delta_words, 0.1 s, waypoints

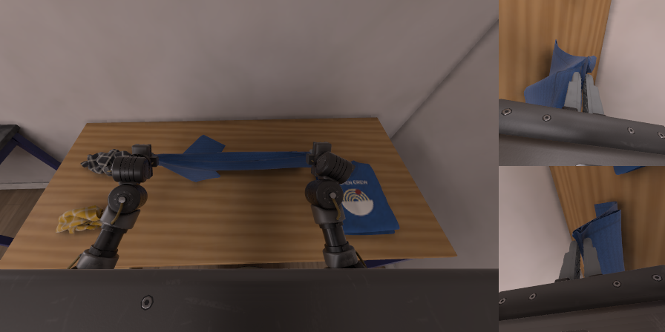R 243 584 449, 5 66 75, 1 75 -66, 7. L -376 583 436, -24 66 71, 6 -72 69, 5. Base. Head 0 56. Camera 1628, 0 83 56, 100 0 0

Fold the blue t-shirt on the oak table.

R right 1 down 28 near 32 tipaway 1 open 1 L down 29 near 31 tipaway 1 tipright 1 close 2 B500500500 E501500
